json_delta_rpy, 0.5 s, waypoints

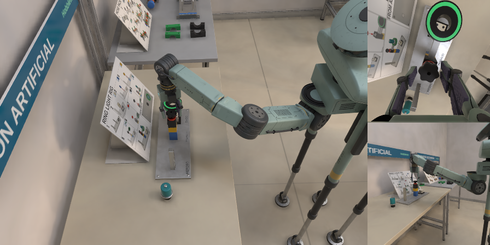R 798 -71 1026, 0 0 -100, -96 -27 0, 54. Camera 759 851 1979, -1 -67 -74, -100 6 -4

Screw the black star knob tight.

{"arm": {"position": {"x": 0.3, "y": 0.0, "z": 1.2}, "rotation": {"roll": -0.1, "pitch": 0.1, "yaw": 62.7}}}
